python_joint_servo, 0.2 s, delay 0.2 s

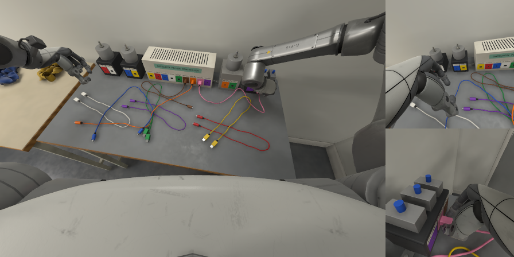R joints 87 57 -109 97 -122 85 -1, 630 -365 870, 48 -9 -87, -19 -98 0, 8, tips 16 33 134, 17 66 134, 7 48 68, -11 46 60. L joints 121 107 -132 115 -94 34 -126, 530 396 1047, 9 -33 -94, -96 -26 0, 13, tips 16 -30 122, 18 -72 123, 7 -47 80, -11 -43 71. Torso joints 712. Base. Head 0 62. Camera 120 1 1391, 47 0 -88, 0 -100 0
right.servo_j([1.520, 0.992, -1.901, 1.700, -2.131, 1.488, -0.024])
right.gripper.move(0.008)
right.move_thumb(0.016, 0.033, 0.134)
right.move_index(0.017, 0.066, 0.134)
right.move_middle(0.007, 0.048, 0.068)
right.move_ring(-0.011, 0.046, 0.060)
left.servo_j([2.116, 1.870, -2.297, 2.013, -1.638, 0.589, -2.201])
left.gripper.move(0.013)
left.move_thumb(0.016, -0.030, 0.122)
left.move_index(0.018, -0.072, 0.123)
left.move_middle(0.007, -0.047, 0.080)
left.move_ring(-0.011, -0.043, 0.071)
torso.move(0.712)
base.move(0.000, 0.000, 0.000)
head.move(-0.001, 1.081)

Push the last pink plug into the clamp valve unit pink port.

right.servo_j([1.520, 0.993, -1.901, 1.701, -2.130, 1.489, -0.024])
right.gripper.move(0.012)
right.move_thumb(0.016, 0.030, 0.133)
right.move_index(0.017, 0.070, 0.135)
right.move_middle(0.007, 0.047, 0.073)
right.move_ring(-0.011, 0.045, 0.065)
left.gripper.move(0.014)
left.move_index(0.017, -0.072, 0.123)
